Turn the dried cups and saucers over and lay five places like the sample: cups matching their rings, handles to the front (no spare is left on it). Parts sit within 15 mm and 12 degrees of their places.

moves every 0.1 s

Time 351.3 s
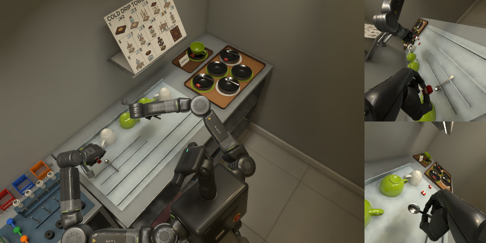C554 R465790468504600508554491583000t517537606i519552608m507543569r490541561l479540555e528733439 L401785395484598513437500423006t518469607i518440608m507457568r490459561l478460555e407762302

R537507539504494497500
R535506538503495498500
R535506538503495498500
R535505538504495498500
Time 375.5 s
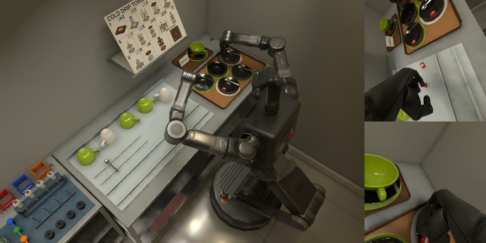C554 R573803622500600501508499600013t517527606i517567607m506543574r490540566l478539560e644748562 L505788487468587463480456413013t517473607i517433608m506457574r490460566l479461560e496747410

R511484504503512498500t499491501
R513493506505515498500t499496499
R514500507505517497500
R515502508505518497500
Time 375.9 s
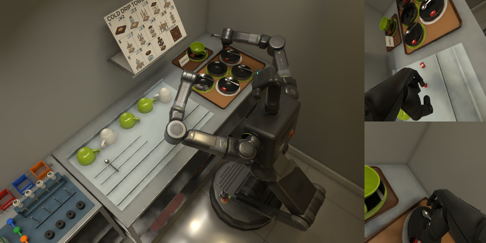C554 R579799625503600506527493596025t516519607i517575607m506543574r490540566l478539560e642746562 L505788487468587463480456413013t517473607i517433608m506457574r490460566l479461560e496747411

R515502508505519497500
R515501508506519497500
R516501508506519497500e483500498
R516501507505518497500
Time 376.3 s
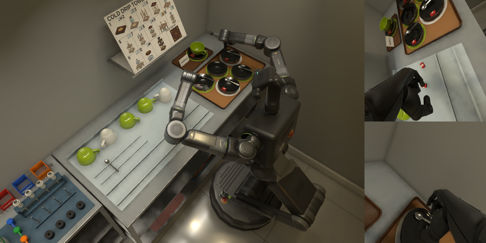C554 R585801630510599512552485584025t516519606i517575607m506543574r490540566l478539560e636747561 L505788487468587463480456413013t517473607i517433608m506457574r490460566l479461560e496748411

R515501508505518497500
R514501507505518497500
R511501505504514498500
R508499503503509499500
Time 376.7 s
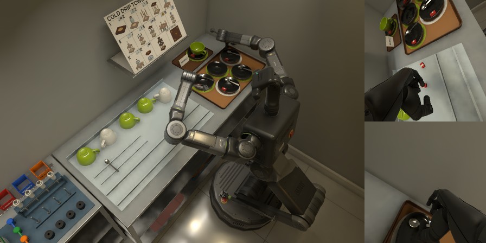C554 R591802633516597515570478568025t516519606i517575607m506543574r490540566l478539560e629749561 L505788487468587463480456413013t517473607i517433608m506457574r490460566l479461560e496748411

R504499501502504499500
hold
hold
hold
hold
